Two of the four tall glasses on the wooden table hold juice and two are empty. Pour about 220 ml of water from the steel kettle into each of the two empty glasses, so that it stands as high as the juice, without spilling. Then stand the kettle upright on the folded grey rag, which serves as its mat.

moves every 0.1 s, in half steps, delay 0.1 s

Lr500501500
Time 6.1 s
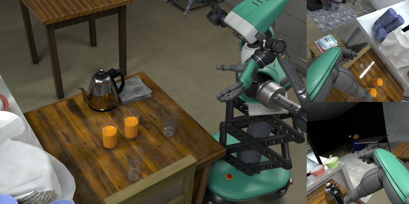C542 R540698646432546442427463557096t515488623i521606624m504606625r487607622l472604602e609745719 L569693491416548525505459591096t515512623i521394624m504394625r487393622l472396602e660727485

L489504507496502501500t500494501i500506501m500506500r500506500l500504502
L473512516492508502500t500489501i500511501m500512500r500512500l500509504
R500500500 L454524527488514501500t500489501i500512501m500512500r500512500
L436532540484518502500t500488500i500512500m500512500r500512500
L424536548480518503500t500488500i500511500m500512500r500512500l501505503
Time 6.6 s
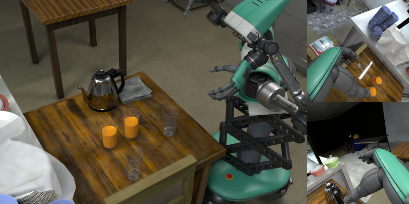C542 R540698646432546442427463557096t515488623i521606624m504606625r487607622l472604602e609745719 L562696496417548528512466593079t515501624i521407626m504406625r488406622l472404606e658728484

L419538553480518503500t500494500i500502500m500501500r500505500l501507503
L417540554482518503500t501480499i500509500m500506500r500505500l500509503
L418538556485518504500t500497500i500503500m500504500
L420536555487516504500t500488499i500508499m500506499
L420536555488512503500t499506500i500499500m500501500
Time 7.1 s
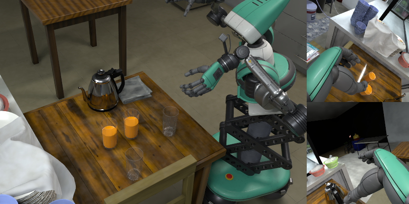C542 R540698646432546442427463557096t515488623i521606624m504606625r487607622l472604602e609745719 L540707510421551534528482594052t516484624i521418626m504417625r488416622l472414610e647725480

L418536558491512505500i500498500
L419536560491510505500
L419536560490508503500t500503500
L419534562492508502500e352560499
L423534559494506502500e335598518
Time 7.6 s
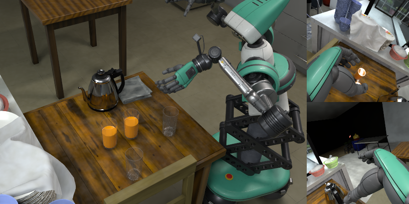C542 R541698646432546443427463557096t515488623i521606624m504606625r487607622l472604602e609745719 L519717526423553536537491592057t515489624i521417625m504417625r488417622l472414610e623725477

L427534558496504501500e345602541
L427532559496502499500e366582558
L425530568494502500500
L427530572493500498500
L427532572493500498500
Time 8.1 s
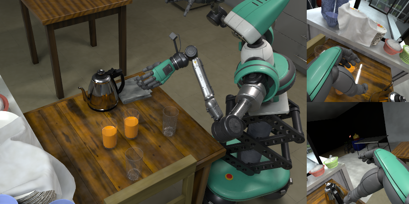C542 R540698646432546443427463557096t515488623i521606624m504606625r487607622l472604602e608745719 L497726544425556536541496591057t515489624i521417625m504417625r488417622l472414610e580749492

L428530572493498496500
L429532574494496493500
L432530577493494491500e437500582
L432530579492494492500e443490586
L435528580489492489500e447486595
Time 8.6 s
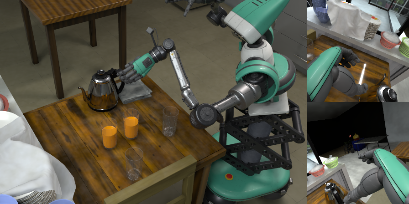C542 R540698646432546443427463557096t515488623i521606624m504606625r487607622l472604602e608745719 L479735564428563529537500593057t515489624i521417625m504417625r488417622l472414610e562751514

L439530581488490485500e452480604
L444528582487488483500e460472611
L447528579485488481500
L458524567485488483500
L472516549488492487500
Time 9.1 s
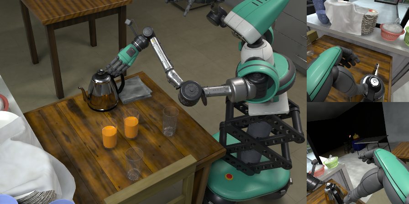C542 R540698646432546443427463557096t515488623i521606624m504606625r487607622l472604602e608745719 L465742583436575514529507595057t515489624i521417625m504417625r488417622l472414610e553745538

L483510530493494491500
hold
hold
hold
hold
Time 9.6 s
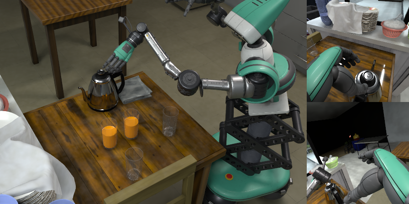C542 R540698646432546442427463557096t515488623i521606624m504606625r487607622l472604602e608745719 L462744588439579508526510596057t515489624i521417625m504417625r488417622l472414610e552741551

L488508501500496500500
L475520501500490500500
L465532501500488500500
L465538501500488500500
L475536501500492500500
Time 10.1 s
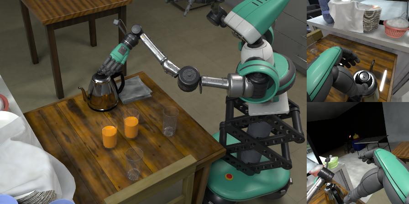C542 R540698646432546442427463557096t515488623i521606624m504606625r487607622l472604602e608745719 L457749588439579504519510598057t515489624i521417625m504417625r488417622l472414610e553740557

L485530500500494500500
L491526498
L494522500
hold
L501504502
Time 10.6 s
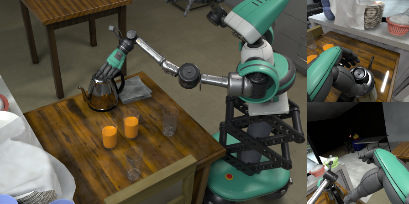C542 R540698646432546442427463557096t515488623i521606624m504606625r487607622l472604602e608745719 L453757588439579502516509598057t515489624i521417625m504417625r488417622l472414610e554741563

hold
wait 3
Lt500495500i500505500m500505500r500505500l501504500
hold
Lt500495500i500505500m500505500r500505500
Lt500496500i500505500m500505500r500505500l500502499
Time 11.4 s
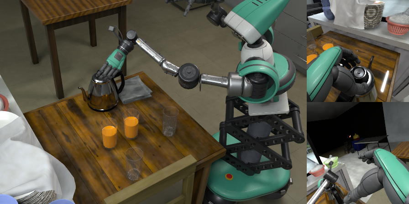C542 R540698646432546442427463557096t515488623i521606624m504606625r487607622l472604602e608745719 L453757588439579502516509598050t515486624i521421625m504420625r488420622l473418610e554741563

Lt500496500i500505500m500505500r500505500l500503499
Lt500496500i500505500m500505500r500505500l500503500
Lt500496500i500505500m500505500r500505500l500506500
Lt500496500i500505500m500505500r500505500
Lt500496500i500505500m500505500r500505500l500505500
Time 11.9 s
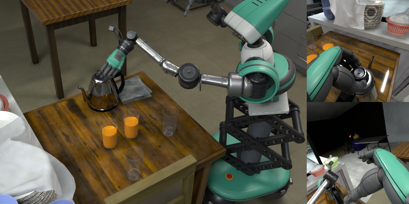C542 R540698646432546442427463557096t515488623i521606624m504606625r487607622l472604602e608745719 L453757588439579502516509598037t515480624i521428626m504428625r488427622l473422609e554741563

L500500500t500501500i500501500m500505500r500506500l500505500
Lm500506500r500506500l500505500
Lm500506500r500506499l500505500
Lm500506500r500507499l500505500
Lm500507499r500501499l500505500
Lm500508499l500505500
Lt501491499i500504499m500505498r500501500
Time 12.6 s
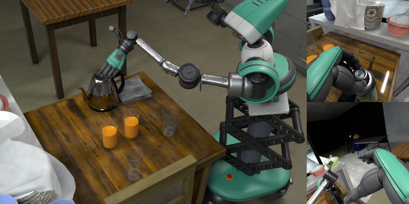C542 R541698646432546442427463557096t515488623i521606624m504606625r487607622l472604602e608745719 L453756587439579502516510598034t515481625i521431626m504434627r488434621l473435609e554741563

Lt502475494i500513497m500509496r500502500
Lt504461486i499519494m500513494r500504499
Lt505459483i499520493m500515493r500506498
Lt505459483i499520493m501518493r501507498l500501500
Lr501508498l500502500
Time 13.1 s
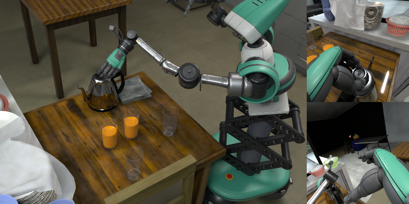C542 R541698646432546442427463557096t515488623i521606624m504606625r487607622l472604602e609745719 L453756588439579501516510598027t514476624i521436624m504434627r487433622l473437609e554741563

Li498517494
hold
L498506501502504499500
L498506501502512499500
L498506499502520499500
L496506499504528499500
L496506499504536499500e497520430
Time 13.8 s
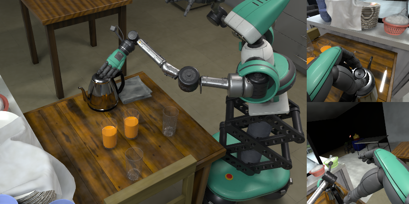C542 R541698646432546442427463557096t515488623i521606624m504606625r487607622l472604602e608745719 L453756588439579507525511596026t516477624i521437624m504435627r487435621l473439609e553744555

L496506499502540499500
L498506499502542499500
L496506499504542499500t500458482
L496506499504544499500
L496506499501544498500t497458482m501515493
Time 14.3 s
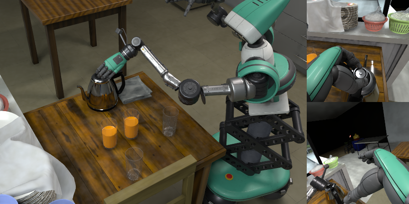C542 R541698646432546442427463557096t515488623i521606624m504606625r487607622l472604602e609745719 L453756588444579525553511584026t520477625i521436624m504437626r488438620l473439609e553748542

L498506499501544498500
L498506499503544497500
L498506499503544497500t500459482i500519493m502514493
L496508499502544499500
L496508499500544500500
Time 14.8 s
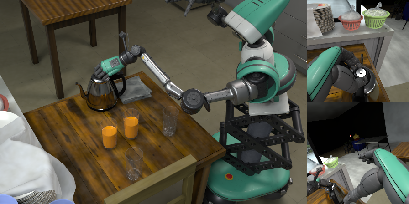C542 R541698646432546442427463557096t515488623i521606624m504606625r487607622l472604602e609745719 L453756588459579546582510557018t523467622i522434625m503435627r488441620l473439609e556752529

L496508501498542499500t496469485r500502500e506498478
L497506503498542499500e504494484
L499506502500544500500
L499508502500544500500
L500508500499542498500
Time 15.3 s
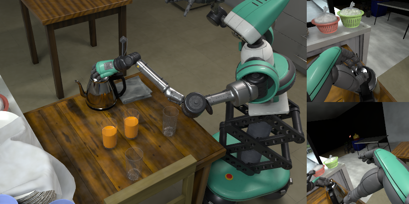C542 R540698646432546442427463557096t515488623i521606624m504606625r487607622l472604602e608745719 L453756588476579557596510527016t528467622i523433625m503437626r488443620l473439609e557751526

L501508502498540499500r500501500
L501508502498538499500
L501510502498532499500
L501510504498526499500
L503512503498516499500
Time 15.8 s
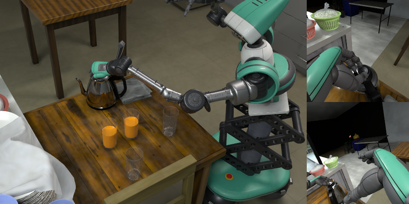C542 R540698646432546442427463557096t515488623i521606624m504606625r487607622l472604602e608745719 L453756587496579561599510493015t526465622i523431626m504440625r488444620l473439609e555748531

L503512503498508499500
hold
hold
L503506503t497474487m501509496r500501500
L503502503t496484494i498516495m500501499r500494501l499494501
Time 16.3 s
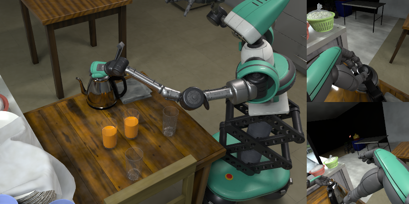C542 R541698646432546442427463557096t515488623i521606624m504606625r487607622l472604602e608745719 L453756588499579562599511489014t526465622i523430626m504441624r488444620l473439609e555747532

L503500503t492507502i499499499m500486501r500484502l499485502
Lt490524503i499487500m500479501r500479502l499480501
L503498503t490528502i499485500m501481501r500478501l499483499
L500496500t494524500i499487500m500486500r500487500l501488498
L502486499t498508500i499496500m500494500r500493499
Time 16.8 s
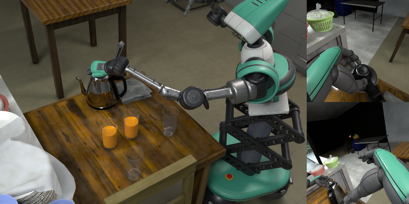C542 R540698646432546442427463557096t515488623i521606624m504606625r487607622l472604602e608745719 L453755588500579561599510488048t516484625i522420626m504422625r488422622l471419611e554747533

L504478499t500501500
L510472497t501498500
L517470495
L523476494
L526484495
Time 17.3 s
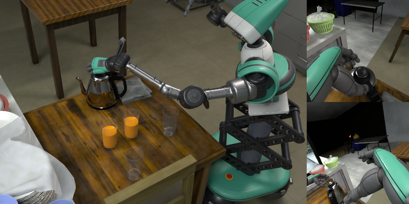C542 R540698646432546442427463557096t515488623i521606624m504606625r487607622l472604602e608745719 L456749587500580561599510488060t515491624i521416626m504416625r488415621l472413609e555746530

L518492497
hold
hold
L500500500
R502498499 L500496500
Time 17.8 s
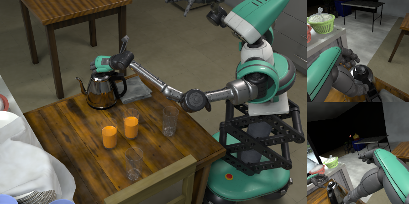C542 R540698646432546442427463557096t515488623i521606624m504606625r487607622l472604602e608745719 L459748587500580561599510488060t515491624i521416626m504416625r488415621l472413609e556746528

R504484499e514480505 L502482499e502490508
R506466498501500502500e527454507 L504462499501500502500e508476521
R510448499e535436507 L506444498e510460530
R510444499e530436502 L506440500501500502500e510450537
R502448499e525442499 L502452501e511446534
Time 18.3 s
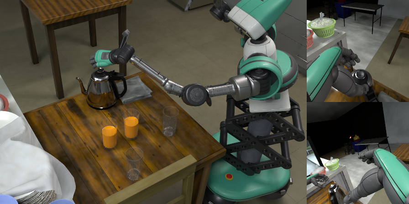C542 R542690646432545443427462557096t515488623i521606624m504606625r487607622l472604602e612737720 L459738587499579561599511488060t515491624i521416626m504416625r488415621l472413609e557741532

R496456501e525446499 L498462501e512442530
R494462502e525450501 L498466501499500498500e512440530
R494470502e525456501 L499474502e513442532
R494482502499500498500e523466502 L499488502499500498500e510456528
R494498502 L498502501e503482520
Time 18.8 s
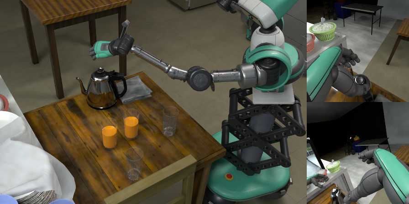C542 R541679646432545442427462557096t515488623i521606624m504606625r487607622l472604602e620721720 L459728587500579561599510488060t515491624i521416626m504416625r488415621l472413609e561723541

R496506501 L498510501e498502509
Le498504499
hold
hold
L500494500506502507500t500494501i500504500m500505500r500505500l500505500
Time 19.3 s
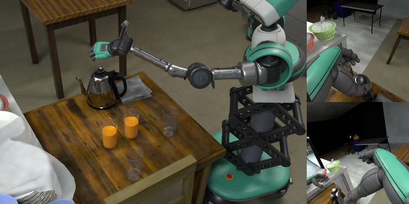C542 R540680646432546442427463557096t515488623i521606624m504606625r487607622l472604602e621721720 L459729587500579561599510488060t515491624i521416626m504416625r488415621l472413609e561724542

L496498499512504513500
L494504500516504520500t500495500i500504500m500505500r500505500l500505500
L492506502520502526500t500496500i500505500m500504500r500504500l500504500
L495506505521500532500t500496499i500503499m500502499
L497506505520498534500t500487498i500507499m500504499
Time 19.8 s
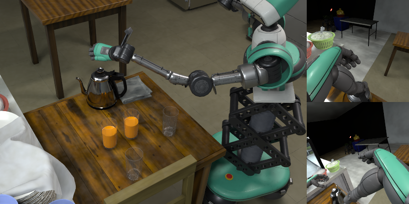C542 R540680646432546442427463557096t515488623i521606624m504606625r487607622l472604602e621721720 L457730588489570571595527488047t515484625i521422626m504422625r488422621l472420609e562732540

L500510506515496533500t500498500i500502500m500501500
L500512508515492533500t500503500i500499500
L502512508515488533500
L504512507515484531500i500499500
L506512507513482532500
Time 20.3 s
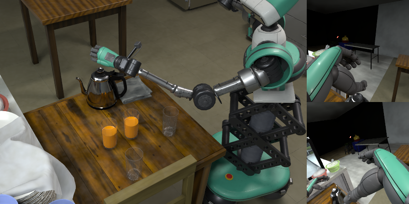C542 R540680646432546442427463557096t515488623i521606624m504606625r487607622l472604602e621721720 L456732590462550578581558502044t515482624i521423625m504424625r488423621l472421609e570753540

L511512509512480530500
L515510508514480527500
L517508510516478527500e537550513
L521508509517476524500e537544506
L528510511518476522500
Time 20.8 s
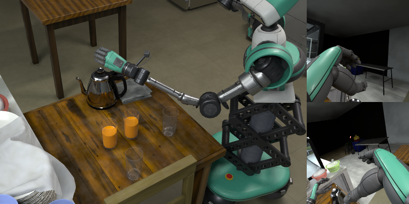C542 R540680646432546442427463557096t515488623i521606624m504606625r487607622l472604602e621721720 L458734591439530573563574523044t515483624i521424625m504424625r488423621l472421609e578765543

L532506510520476521500
L536508511524474518500
L539510508525474514500
L541512507526476512500
L541512507527476509500
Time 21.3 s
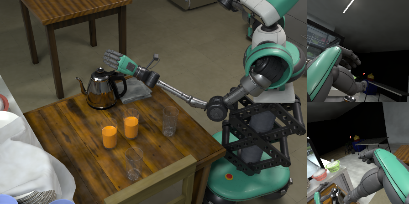C542 R540680646432546442427463557096t515488623i521606624m504606625r487607622l472604602e621721720 L467736593420505560543575551044t515483624i521424625m504424625r488423621l472421609e590776549

L543516507528476505500
L543520505528476503500e539518537
L542522503530476502500e533514522
L542528501531478498500e527512515
L539532500532478495500e524510512
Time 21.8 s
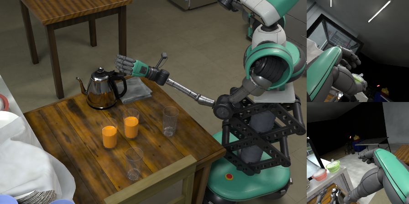C542 R540680646432546442427463557096t515488623i521606624m504606625r487607622l472604602e621721720 L479741593408489538525557578044t515483624i521424625m504424625r488423621l472421609e602782560

L537536500531478493500e517506508
L536540503529480494500e512504507
L534544503529480492500e508502508
L532548502530480490500e503500510
L528548503530480488500e497496511
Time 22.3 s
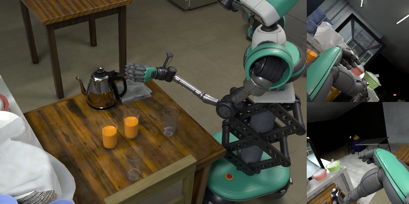C542 R540680646432546442427463557096t515488623i521606624m504606625r487607622l472604602e620721720 L487751592402488518513534593044t515483624i521424625m504424625r488423621l472421609e605783562

L522550504529482486500e491492513
L516554506529482486500e485490512
L512558507527482486500e480488512
L504554505522486488500e479488508
L497546503514492490500e480488503
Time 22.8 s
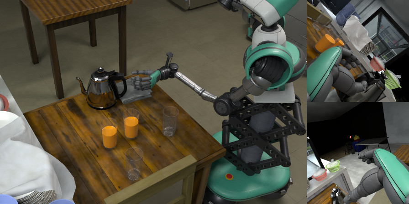C542 R540680646432546442427463557096t515488623i521606624m504606625r487607622l472604602e620721720 L492767592400498499499507600044t515483624i521424625m504424625r488423621l472421609e603781564

L498528501507496494500e488494501
hold
hold
L500498500
L498502501
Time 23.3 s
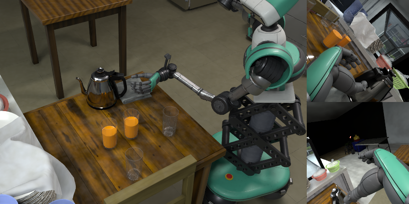C542 R540680646432546442427463557096t515488623i521606624m504606625r487607622l472604602e620721720 L492772593400501497497503600044t515483624i521424625m504424625r488423621l472421609e600780565

L494514500502498499500e489494497
L485528500504498499500e478488494
L474536497503498497500e467482494
L466536497e463476500
L462528498501500498500e461472502
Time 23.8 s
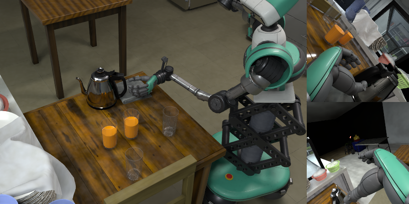C542 R540680646432546442427463557096t515488623i521606624m504606625r487607622l472604602e621721720 L488778592400502495495501600044t515483624i521424625m504424625r488423621l472421609e596778564

L465518495e465474501
L476508482e482490486
L490502465500502500500e499508467
L497498451502506499500
L498498438500510500500
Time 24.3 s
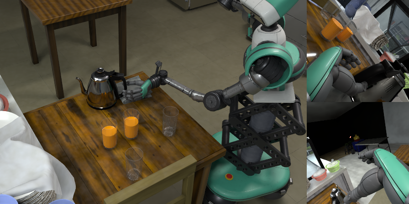C542 R540680647432546442427463557096t515488623i521606624m504606625r487607622l472604602e621721720 L481782588400503497497500600047t515486624i521424625m504424625r488423621l472421609e589774562

L495500429500510500500t500495500
L489500430500508500500t500494500
L481500433500508500500t500493500
L478500434500510500500t500492500
L474498435500510500500t500491500
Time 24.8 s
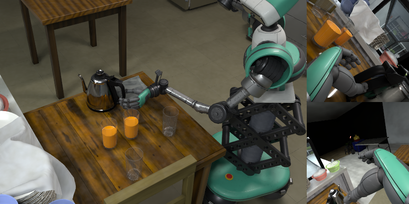C542 R540680646432546442427463557096t515488623i521606624m504606625r487607622l472604602e621721720 L478782572400503506506500600048t515487624i521424625m504424625r488423621l472421609e593778546

L471498440500510500500
L472498452500508500500t500493500
L477500463
L486498479500502500500
hold
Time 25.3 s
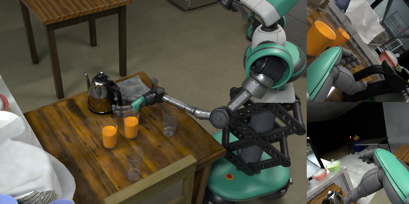C542 R540680646432546442427463557096t515488623i521606624m504606625r487607622l472604602e620721720 L472781560401503513513500599042t515481625i521424625m504424625r488423621l472421609e593777537

hold
Lt501498499
L502500499t501501499i500499500m500498500r500499500l500499500
L513498509t501508500i500493500m500493500r500493500l501495500
L526496518t500513500i500491500m500491500r500491500l500491500
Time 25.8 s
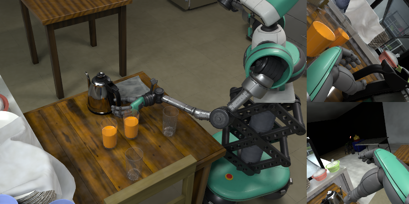C542 R540680646432546442427463557096t515488623i521606624m504606625r487607622l472604602e620721720 L472781560401503513513500599042t515480624i521423625m504423625r488422621l472421609e593777537

L534490518
L536480509t500506500
L528460503503496503500
L516440500505494505500e499498496
L508418498508490508500e487492506
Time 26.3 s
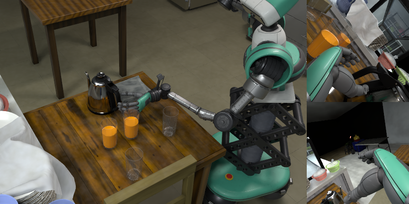C542 R540679646432546442427463557096t515488623i521606624m504606625r487607622l472604602e621721720 L480773562401502511511498599062t515492624i521415625m504415625r488414621l472412609e597780535

L501406496509486510500e478490518
L494408493514480513500e468486534
L489416489516478514500e461480540
L487434489516480514500e466480536
L490456492511484511500
